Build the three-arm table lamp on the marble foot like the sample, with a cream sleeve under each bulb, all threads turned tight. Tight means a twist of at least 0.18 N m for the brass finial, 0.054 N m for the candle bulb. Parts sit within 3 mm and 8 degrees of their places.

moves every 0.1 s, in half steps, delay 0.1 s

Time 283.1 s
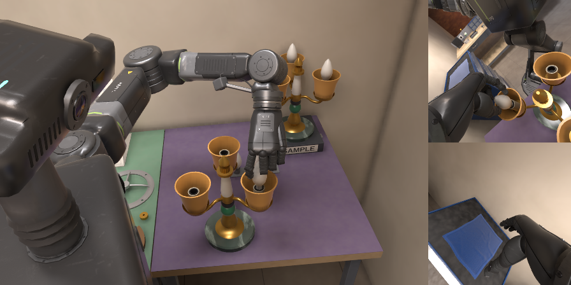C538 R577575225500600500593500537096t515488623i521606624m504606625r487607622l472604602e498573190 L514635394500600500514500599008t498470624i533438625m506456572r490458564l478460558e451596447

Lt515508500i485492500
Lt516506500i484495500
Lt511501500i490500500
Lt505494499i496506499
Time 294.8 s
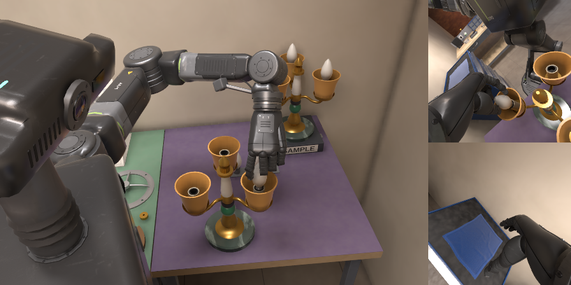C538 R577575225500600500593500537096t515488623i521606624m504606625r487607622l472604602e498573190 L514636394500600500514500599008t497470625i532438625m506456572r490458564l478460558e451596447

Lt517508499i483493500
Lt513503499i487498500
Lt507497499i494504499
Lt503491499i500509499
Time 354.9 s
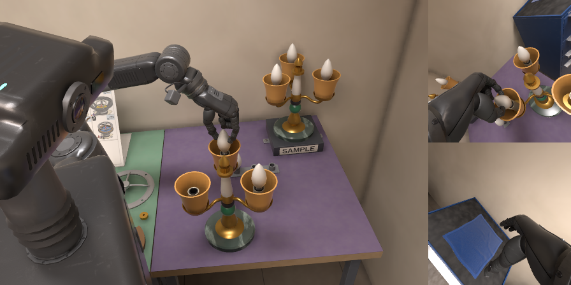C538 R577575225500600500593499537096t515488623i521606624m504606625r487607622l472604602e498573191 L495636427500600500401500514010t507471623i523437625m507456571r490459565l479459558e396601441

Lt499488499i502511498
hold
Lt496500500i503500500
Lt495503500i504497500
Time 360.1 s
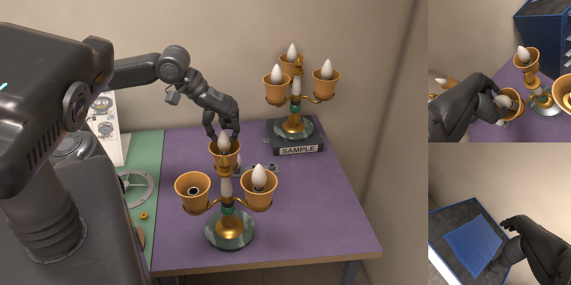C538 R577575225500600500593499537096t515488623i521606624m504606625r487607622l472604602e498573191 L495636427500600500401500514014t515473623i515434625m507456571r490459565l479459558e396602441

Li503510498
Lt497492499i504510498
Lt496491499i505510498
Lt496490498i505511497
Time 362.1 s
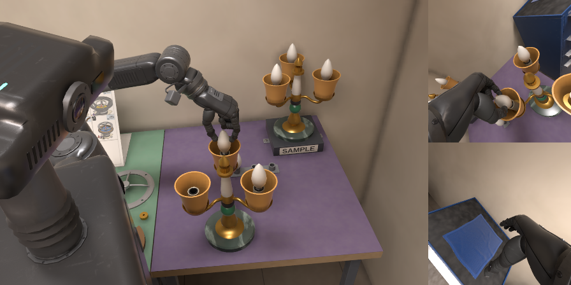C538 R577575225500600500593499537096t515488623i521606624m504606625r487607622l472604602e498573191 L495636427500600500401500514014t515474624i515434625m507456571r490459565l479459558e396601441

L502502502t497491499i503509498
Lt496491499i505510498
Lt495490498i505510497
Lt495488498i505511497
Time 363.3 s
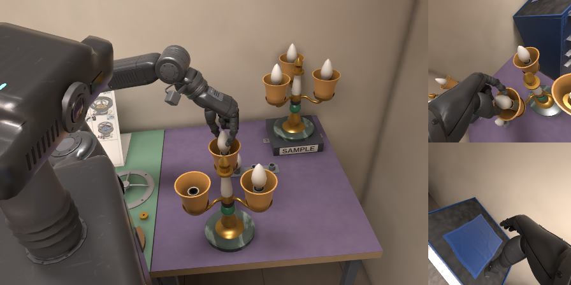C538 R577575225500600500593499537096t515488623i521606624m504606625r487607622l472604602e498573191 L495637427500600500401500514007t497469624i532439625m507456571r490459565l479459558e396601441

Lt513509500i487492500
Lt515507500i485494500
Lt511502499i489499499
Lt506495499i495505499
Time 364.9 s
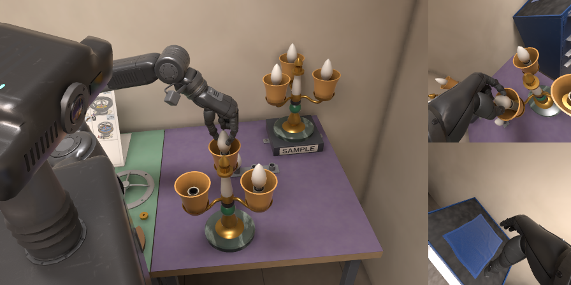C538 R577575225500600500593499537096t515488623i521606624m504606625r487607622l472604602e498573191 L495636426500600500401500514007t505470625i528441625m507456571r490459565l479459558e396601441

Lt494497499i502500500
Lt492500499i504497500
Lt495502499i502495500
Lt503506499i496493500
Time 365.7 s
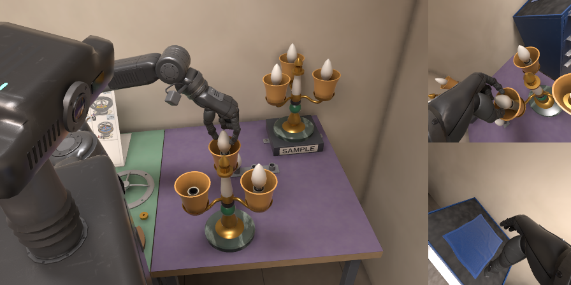C538 R577575225500600500593499537096t515488623i521606624m504606625r487607622l472604602e498573191 L495637427500600500401500514019t510477624i520430625m507456571r490459565l479459558e396602441

Lt505501500i495498500m499501503r500500501l500501502
Lt509502500
Lt506493500i495499500
Lt502494500i498506500m500500501
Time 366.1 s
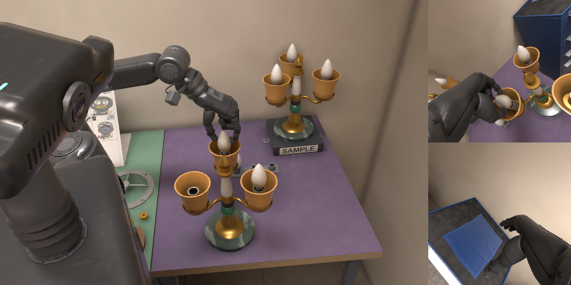C538 R577575225500600500593499537096t515488623i521606624m504606625r487607622l472604602e498573191 L495637427500600500401500514019t514477625i516429626m506457574r490460566l479460559e396601441

L500502502t500494500i499511500l500501500
Lt501497499i500502499
Lt501492498i501504498m500500498r500500498l500500498
Lt501488497i501508497m500500497r500500497l501500497
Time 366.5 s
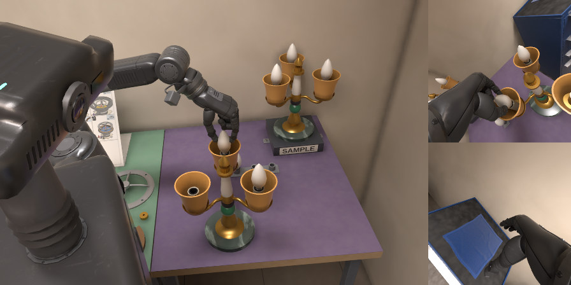C538 R577575225500600500593499537096t515488623i521606624m504606625r487607622l472604602e498573191 L495637427500600500401500514013t515473625i515432626m506457574r490460566l478461559e395602441

Lt501487496i501511497m500500497
Lt501487496i501512497m500500497r500500497l501499497
Lm500500497r500500497
Lm500500497l500500498
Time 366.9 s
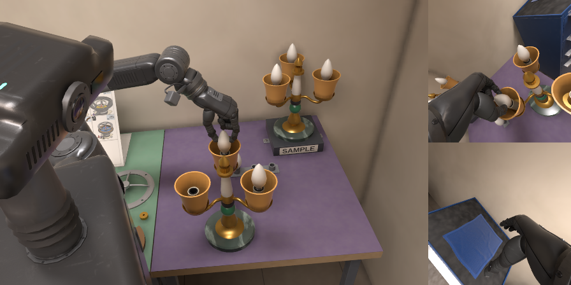C538 R577575225500600500593499537096t515488623i521606624m504606625r487607622l472604602e498573191 L495637427500600500401500514011t515471624i515433625m506457570r490460562l479460556e395602440

Li502512497m500500497r500500497l500500498
hold
Lm500500497r500499497l500499498
hold
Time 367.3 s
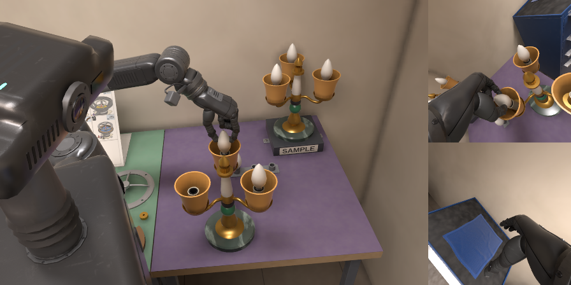C538 R577575225500600500593499537096t515488623i521606624m504606625r487607622l472604602e498573191 L495637427500600500401500514011t515471624i515433625m506456567r491460559l479460553e395602440

Lm500500497l500499498
Lm500499498r499499499
L502500500500506500500
L502500500500514500500
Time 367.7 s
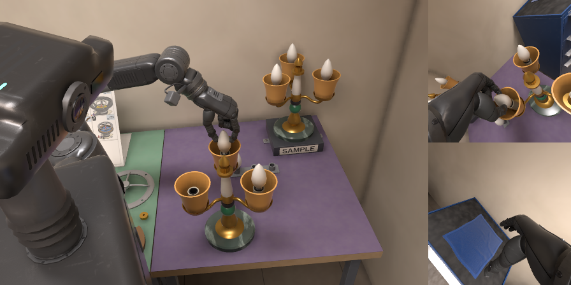C538 R577575225500600500593499537096t515488623i521606624m504606625r487607622l472604602e498573191 L495637427500600500401500516012t515471624i515433625m506456563r490458557l478459551e395602440

L504500500500522500500m500499499r500499499l500499500
L502500500500526502500
L502500500500526502500
L502500500500526500500
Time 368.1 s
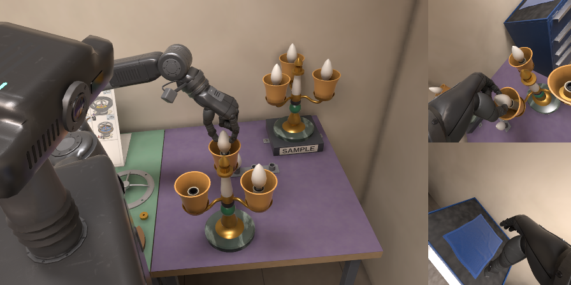C538 R577575226500600500593499537096t515488623i521606624m504606625r487607622l472604602e498573191 L495637427500600500405500531012t517471624i515433625m506455562r490457556l478458551e397601441

L502500500500526500500
L502500498500524500500t497488497
L502500498500520500500
L500500498500512500500
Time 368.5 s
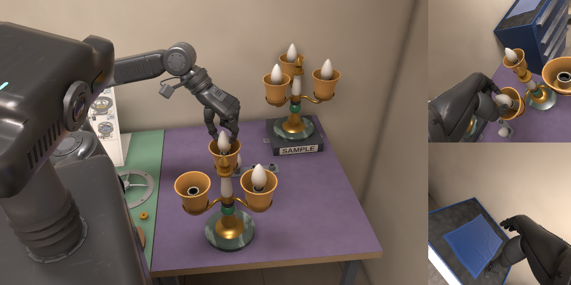C538 R577575226500600500593499537096t515488623i521606624m504606625r487607622l472604602e498573191 L495637427500600500411500546012t518471624i515433625m506455562r490457556l478458551e399601442

Lt495487497
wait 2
L502502502t497490497i502510497
L502504502t499496499i501504499
Lt500501500i500499500
Lt500501500
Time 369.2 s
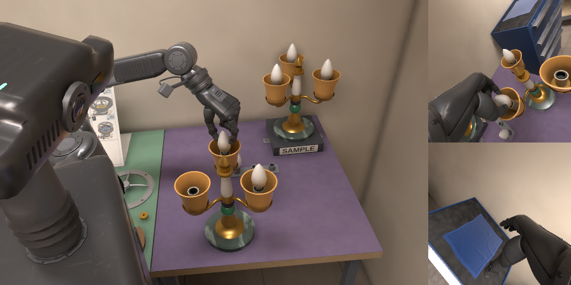C538 R577575225500600500593499537096t515488623i521606624m504606625r487607622l472604602e498573191 L495637427500600500412500548014t517472625i515431625m506455562r490457556l478458551e399601442

Lt500502500i500499500
L502498502t500502500i500498500
L502480502t500506500i500495500m500500501r500500501l500500501
L504462504t499511500i500490500m500501505r500500503l501502503
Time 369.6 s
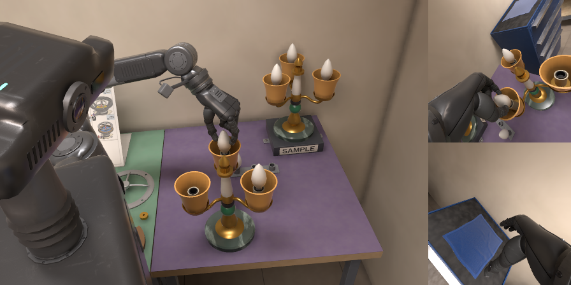C538 R577575225500600500593499537096t515488623i521606624m504606625r487607622l472604602e498573191 L495636427500600500412500548019t517475625i514428625m506455563r490457556l478458551e399601442

L506454519500504500500i500493500m500502507r500501503l501503504
L510462539500510502500t499506500i501497500m500502508r500502506l500501504
L515498562500514502500t499502500m500500506l500500503
L518538576500516500500i500501500m500500504r500500504l500500503
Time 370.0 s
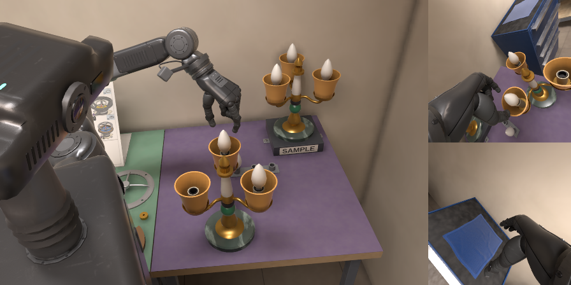C538 R577575225500600500593499537096t515488623i521606624m504606625r487607622l472604602e498573191 L496630434500600500415500553030t516484625i515422625m506457572r490459562l478460556e403600444

L517566584500518500500r500500502
L518572580500520500500m500500501r500500502l500500502
L516578572500520500500m500500501
L515582566500518500500r500500502l501500501
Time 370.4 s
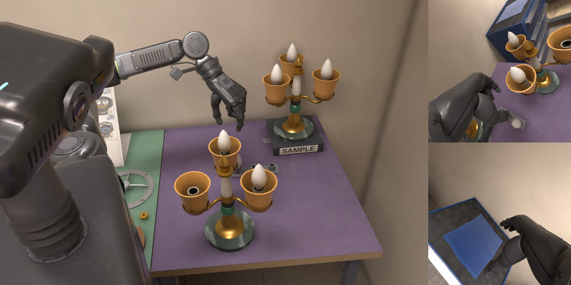C538 R577575226500600500593499537096t515488623i521606624m504606625r487607622l472604602e498573191 L500644450500600500423500563030t515485625i515422625m506457574r490459565l478460559e410600446

L514588558500518500500
L512588554502518500500
L509586545502516500500l500501501e549508511
L508580537502514500500
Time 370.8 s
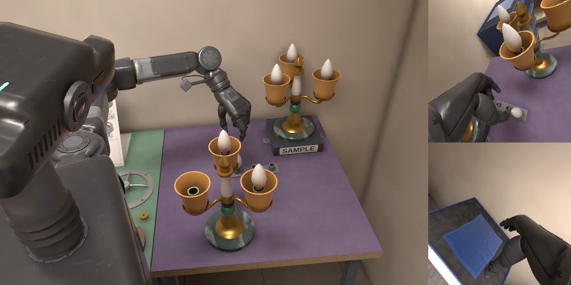C538 R577575226500600500593499537096t515488623i521606624m504606625r487607622l472604602e498573191 L502662460499600499431500572030t515485625i515422625m506457574r490459566l479461559e420602448

L506560523
L501544510500504500500
L500520502
hold
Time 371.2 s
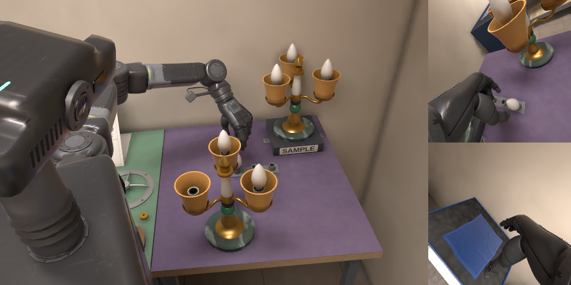C538 R577575226500600500593500537096t515488623i521606624m504606625r487607622l472604602e498573191 L502672464499600499434500575030t515485625i515422625m506457574r490459566l479461560e425604449

hold
L500498500
hold
L500506500
L500520498
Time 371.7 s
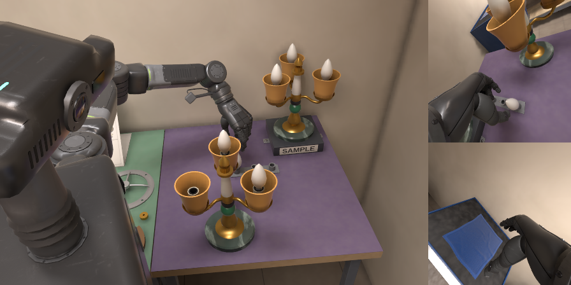C538 R577575226500600500593499537096t515488623i521606624m504606625r487607622l472604602e498573191 L502672464499600500434500575030t515485625i515422625m506457574r490459566l479461560e425604449

L500534496
L500544498
L500546500
L500542500
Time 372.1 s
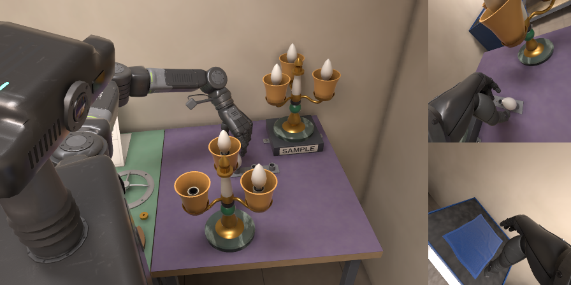C538 R577575225500600500593499537096t515488623i521606624m504606625r487607622l472604602e498573191 L502679463499600500434500575030t515485625i515422625m506457574r490459566l479461560e427606449

L502534500
L500524500
L500512500
hold
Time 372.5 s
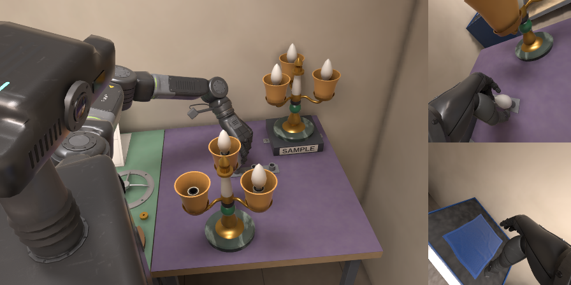C538 R577575226500600500593500537096t515488623i521606624m504606625r487607622l472604602e498573191 L502685463499600500434500575030t515485625i515422625m506457574r490459566l479461560e428608449

hold
hold
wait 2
Lt499497500i500502500
Lt499491500i500508500
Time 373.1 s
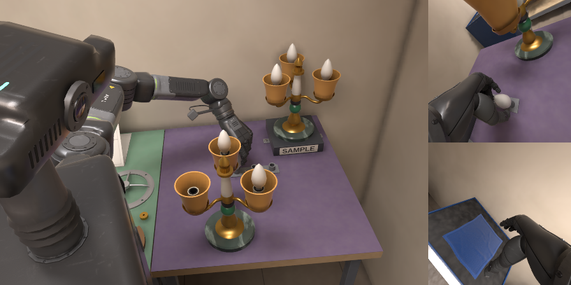C538 R577575226500600500593500537096t515488623i521606624m504606625r487607622l472604602e498573191 L502686463499600500434500575029t515484625i515423625m506457574r490459566l479461560e428608449

Lt500488500i500512500
Lt500488500i500512500
Lt501497499i501503500r500500499l500500499
Lt500494498i501506498m500500498r500500498l500499498
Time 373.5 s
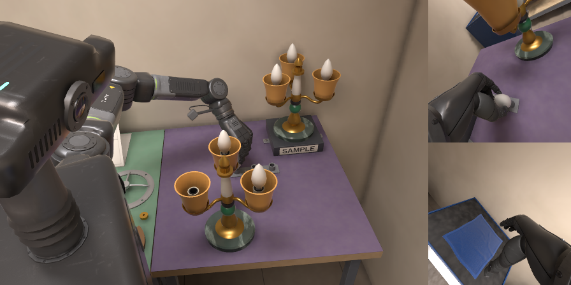C538 R577575225500600500593499537096t515488623i521606624m504606625r487607622l472604602e498573191 L502685463499600500434500575015t515474625i515432626m506457574r490459566l478461560e428608449

Lt501490497i502510497m500500497r500500497l501500497
Lm500500497r500500497l501499497
Lt501490498m500500497r500500497
Lm500500497r500500497l501499498
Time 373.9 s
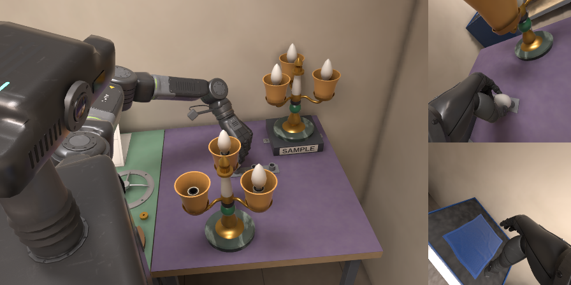C538 R577575226500600500593500537096t515488623i521606624m504606625r487607622l472604602e498573191 L502686463499600500434500575014t515473624i516433625m506457571r490459563l479460556e428608449

L500496500m500500497r500500497l500500498
L500478500m500500497r500500497l500500498
L500456500
L498434498m500500497r500499497l500499498
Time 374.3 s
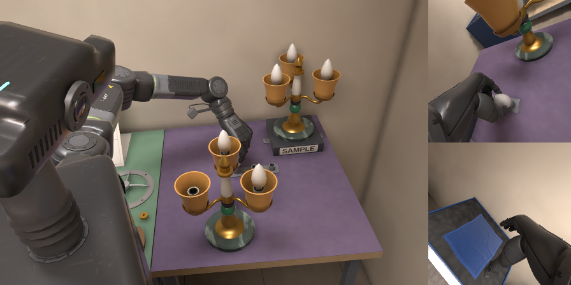C538 R577575226500600500593500537096t515488623i521606624m504606625r487607622l472604602e498573191 L502682463499600500434500575014t515473624i516433625m506457567r490460559l479460554e427607449

L493420491500504500500
L482408482500508500500
L471402471500512500500m500499498r499499499l500499498
L464396464500514500500
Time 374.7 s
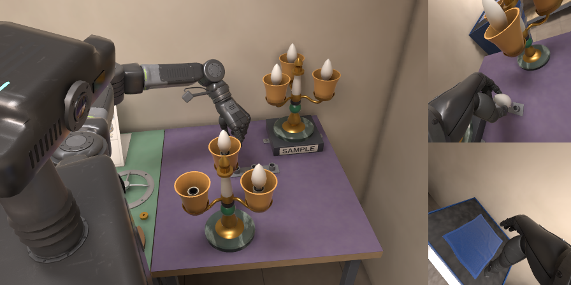C538 R577575226500600500593500537096t515488623i521606624m504606625r487607622l472604602e498573191 L499664460500600500438500578014t515473624i516433625m506456564r490458557l478459552e419603448

L462398460500516500500
L462398460500516500500m500499499r500499499
L462398460498516502500
L462398462498514502500
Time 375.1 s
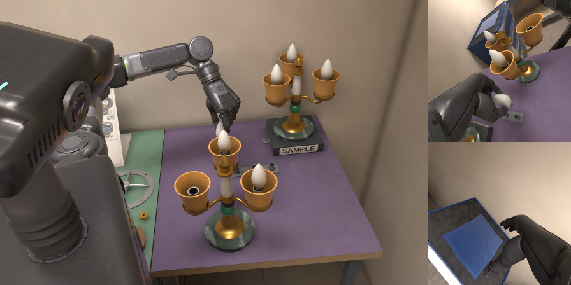C538 R577575225500600500593499537096t515488623i521606624m504606625r487607622l472604602e498573191 L491644452500600501446500584015t515473624i516433625m506455563r490457556l478458551e411600446

L462400458498516502500
L465406450498516500500
L466412438500518500500
L468430420500518500500
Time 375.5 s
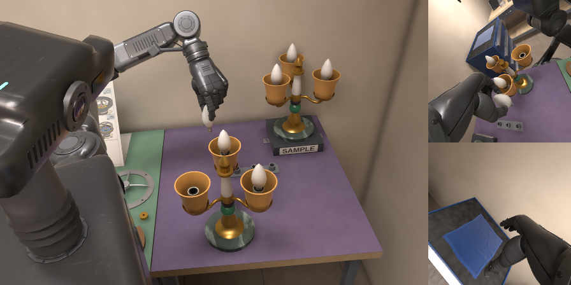C538 R577575226500600500593500537096t515488623i521606624m504606625r487607622l472604602e498573191 L484625441500600501456500590015t515473624i516433625m506455563r490457556l478458551e406599445

L472450406498520502500
L477472395498518502500
L482490389498518502500
L488508386498516502500
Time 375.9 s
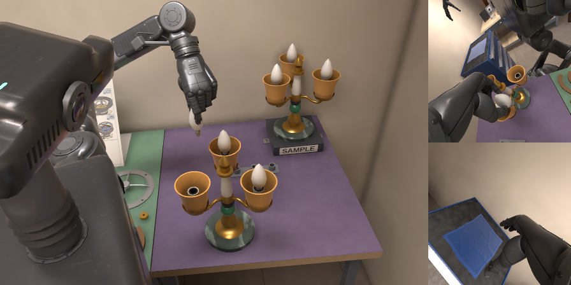C538 R577575225500600500593499537096t515488623i521606624m504606625r487607622l472604602e498573191 L478618421500600501468499595015t515473624i516433625m506455563r490457556l478458551e404599444

L492516388498516500500t502490498
L493518393498514500500
L492518403498514500500
L495524431
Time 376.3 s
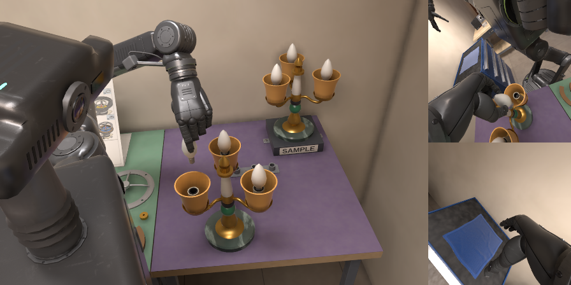C538 R577575225500600500593499537096t515488623i521606624m504606625r487607622l472604602e498573191 L476621399500600501478499598015t516473624i516433625m506455563r490457556l478458551e406598445

L500528462498506500500
L501520486
hold
hold
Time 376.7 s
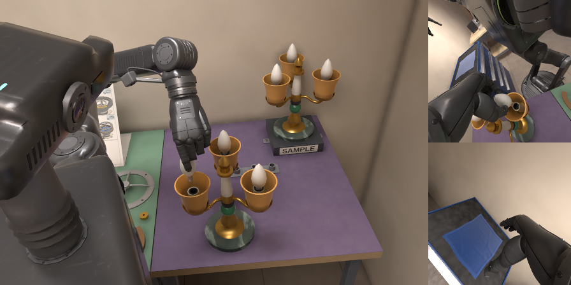C538 R577575225500600500593499537096t515488623i521606624m504606625r487607622l472604602e498573191 L475625394500600501481499598015t516473624i516433625m506455563r490457556l478458551e406599445

hold
hold
hold
L504514502
L504528504
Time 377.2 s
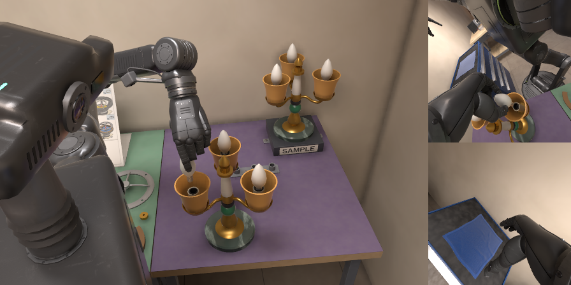C538 R577575225500600500593499537096t515488623i521606624m504606625r487607622l472604602e498573191 L476626394500600501481499598015t516473624i516433625m506455563r490457556l478458551e406599445

L504536504
L504534504
L502528502
L502518502
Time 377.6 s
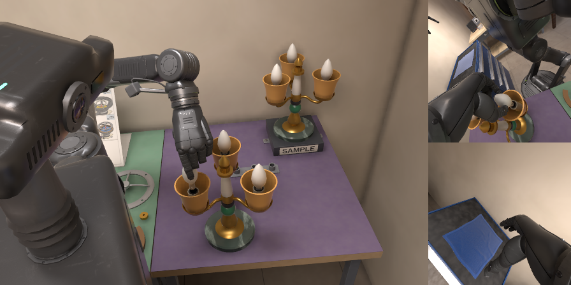C538 R577575225500600500593499537096t515488623i521606624m504606625r487607622l472604602e498573191 L476633394500600500481500598015t516473624i516433625m506455563r490457556l478458551e404599444

L502512502
L502510502
L502508502
L502508504
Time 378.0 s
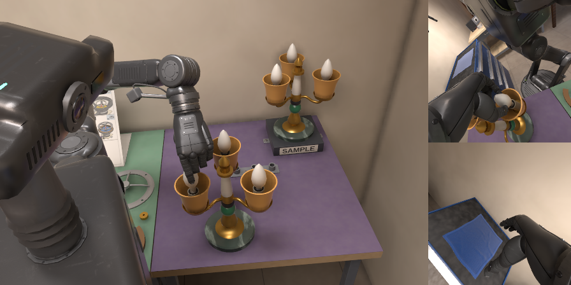C538 R577575225500600500593499537096t515488623i521606624m504606625r487607622l472604602e498573191 L476635394500600500481499598015t516473624i516433625m506455563r490457556l478458551e404599444

hold
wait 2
Lt500497499i500503499m500500501r500500501l500500501
Lt500504500i500496500m500500502r500501502
Lt500505500i500496500m500500503l500501502
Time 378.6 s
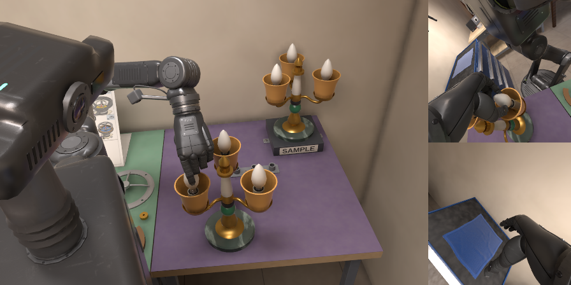C538 R577575225500600500593499537096t515488623i521606624m504606625r487607622l472604602e498573191 L476636395500600500481500598016t516474624i515431625m506455564r490458557l478458551e404599444

Lt501504500r500501502l501501502
Lt502502500i499498500m500500502r500500502l501501502
Lm500500502r500500502
Lt501499500i499501500l500500501
Lt501495500i500505500m500500502r500500501l500500501
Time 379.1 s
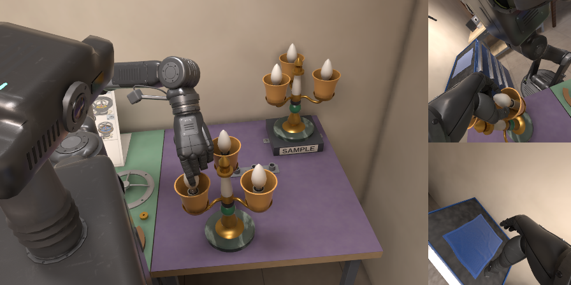C538 R577575225500600500593499537096t515488623i521606624m504606625r487607622l472604602e498573191 L476636395500600501481499598021t518477624i515428625m506455567r490458560l478459554e404599444

Lt500491499i501509499r500500501
Lt500488498i501511498r500500501
Lt497491498i501510498
Li502510498r500500501l500500501
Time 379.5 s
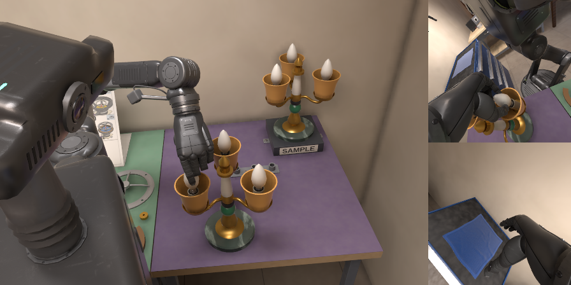C538 R577575225500600500593499537096t515488623i521606624m504606625r487607622l472604602e498573191 L476636395500600501481499598014t517472624i515431625m506455568r490458561l478459555e404599444

Lt496492498i504510498m500500501
Lt495491498i506510498
Lt493490499i506511498l501500500
Lt494488499i506512498
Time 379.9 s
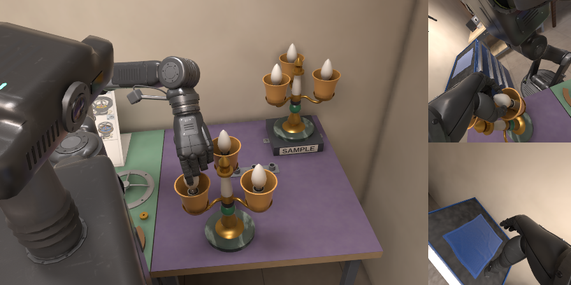C538 R577575225500600500593499537096t515488623i521606624m504606625r487607622l472604602e498573191 L476636395500600500481500598013t511472624i521432625m506455569r490458562l478459555e404599444

Lt495487499i504512498
Lt498487498i503512497
Lt500487498i501512497
Lt496498500i503502500
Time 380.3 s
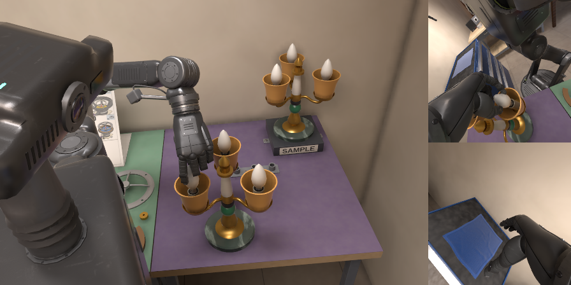C538 R577575225501600500593499537096t515488623i521606624m504606625r487607622l472604602e498573191 L476636395500600501481499598005t501466624i530438625m506455569r490458562l479459555e403599444

Lt495502500i504499500
Lt496503500i503497500
Lt502506500i499494500
Lt510509500i491492500
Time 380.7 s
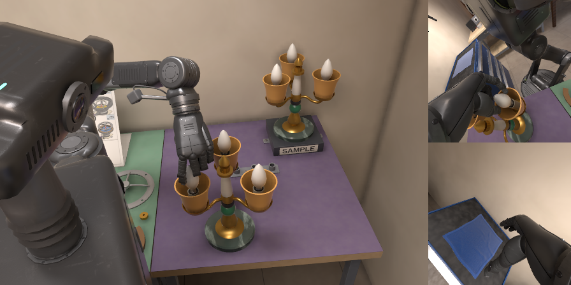C538 R577575225500600500593499537096t515488623i521606624m504606625r487607622l472604602e498573191 L476636395500600501481499598009t497469624i533435625m506455569r490458562l479459555e404599444

Lt517509500i484492500
Lt517506500i484495500
Lt510500500i490501500
Lt504493499i497507499
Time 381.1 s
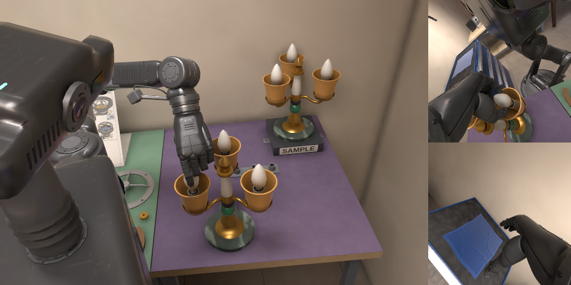C538 R577575225500600500593499537096t515488623i521606624m504606625r487607622l472604602e498573191 L476636395500600501481499598020t517477624i515428625m506455569r490458562l479459555e404599444

Lt501489498i501511498
Lt499490498i502511498
L502500502t498492498
Lt497492499i503510498
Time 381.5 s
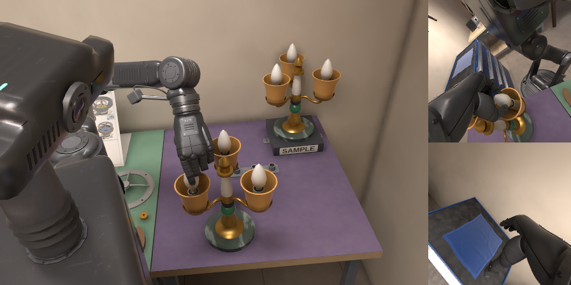C538 R577575225500600500593499537096t515488623i521606624m504606625r487607622l472604602e498573191 L476636395500600501481499598014t517472624i515431625m506455569r490458562l479459555e404599444

Lt495492499i504510498
Lt494490499i505511498
Lt494489498i506512497
Lt495488498i506512497
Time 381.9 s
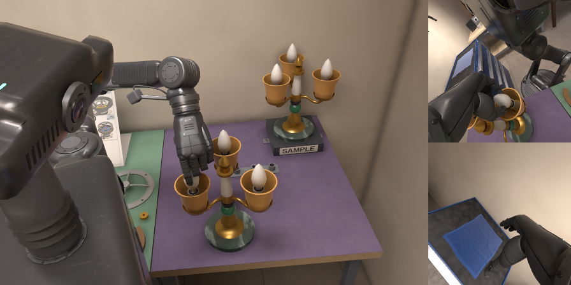C538 R577575225500600500593499537096t515488623i521606624m504606625r487607622l472604602e498573191 L476635395500600501481499598012t509471625i522433626m506455569r490458562l479459555e404599444

Lt497487498i504513497
Lt498488499i501513498
Lt497497500i503504500
Lt496500500i503500500
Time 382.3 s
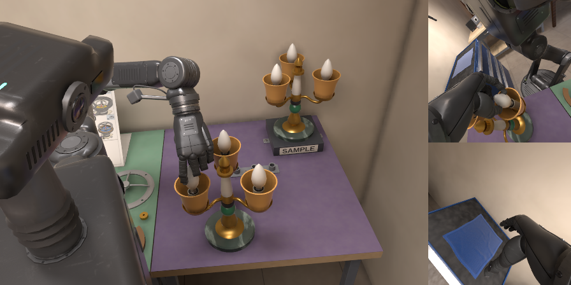C538 R577575225500600500593499537096t515488623i521606624m504606625r487607622l472604602e498573191 L476636395500600501481499598005t500466624i531438626m506455569r490458562l479459555e404599444

Lt496502500i504498499
L502502502t499504500i501496500
Lt506508500i494493500
Lt514509500i486492500
